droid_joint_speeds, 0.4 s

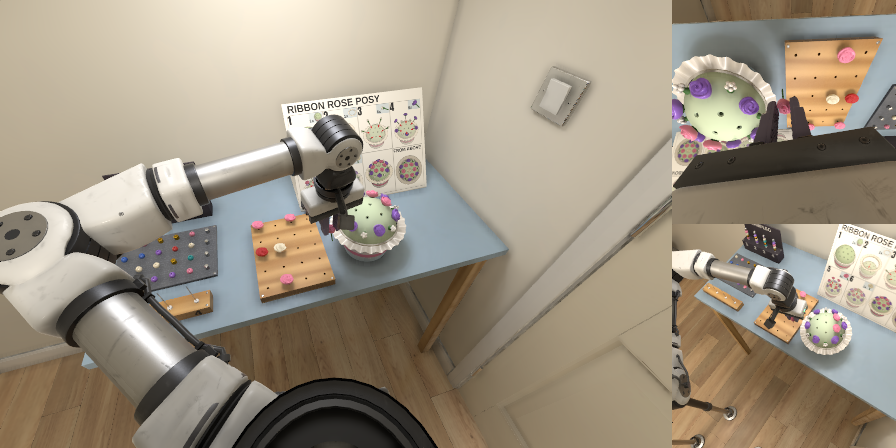R joints -62 101 82 123 86 89 91, 668 6 930, 15 5 -99, -46 89 -3, 17. Torso joints 585. Base. Camera 250 -1 1377, 69 -1 -72, -1 -100 0

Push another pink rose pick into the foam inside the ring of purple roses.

[0.52, 0.05, -0.01, -1.00, -0.47, 0.26, -0.05, 0.86, 0.000, 0.000, 0.000, 0.000]
